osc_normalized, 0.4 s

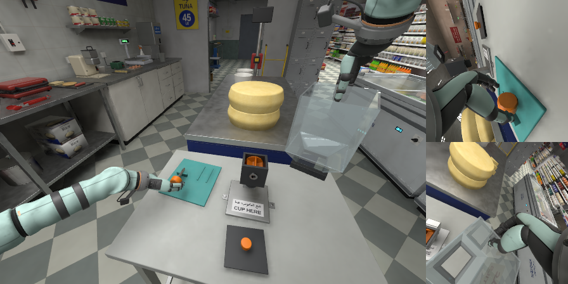R 549 -250 413, -14 9 -99, 82 -55 -16, 0, tips 14 34 104, 18 43 104, 3 43 104. L 609 189 47, 75 -19 -64, 24 97 0, 61, tips 13 -3 105, 18 -76 106, 3 -76 105. Base. Head 3 23. Camera 189 5 531, 83 5 -56, 5 -100 -1

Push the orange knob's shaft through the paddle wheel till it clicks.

[0.000, 0.000, 0.000, 0.000, 0.000, 0.000, 1.00, 0.000, 0.000, 0.000, 0.000, 0.000, 0.000, 0.000, 0.000, 0.000, 0.100, -0.027, -0.089, 0.000, 0.000, 0.000, -0.19, 0.001, -0.030, 0.000, 0.000, 0.035, 0.000, 0.000, 0.037, 0.000, 0.000, 0.000, 0.000, 0.000, 0.000]
